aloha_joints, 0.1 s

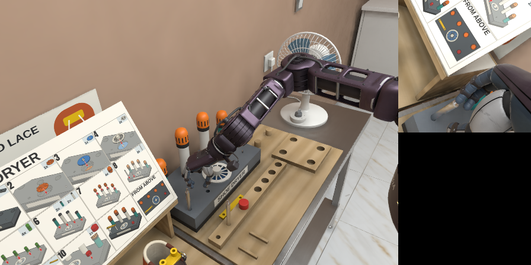R joints 92 35 -105 103 48 -58 72, 563 -62 190, 6 1 -100, 98 21 6, 24, tips 13 21 105, 20 58 105, 5 58 105, -8 34 55, -18 33 50. Torso joints 715. Base. Camera 322 514 794, 30 -77 -57, -95 -31 -8
[1.599, 0.618, -1.833, 1.805, 0.837, -1.009, 1.264, 0.29, 0.013, 0.021, 0.105, 0.020, 0.058, 0.105, 0.005, 0.058, 0.105, -0.008, 0.034, 0.055, -0.018, 0.033, 0.050, 0.715, 0.000, 0.000, 0.000]

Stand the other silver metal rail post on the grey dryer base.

[1.600, 0.699, -1.852, 1.931, 0.864, -0.954, 1.148, 0.29, 0.013, 0.021, 0.105, 0.020, 0.058, 0.105, 0.005, 0.057, 0.105, -0.008, 0.034, 0.055, -0.017, 0.033, 0.050, 0.715, 0.000, 0.000, 0.000]
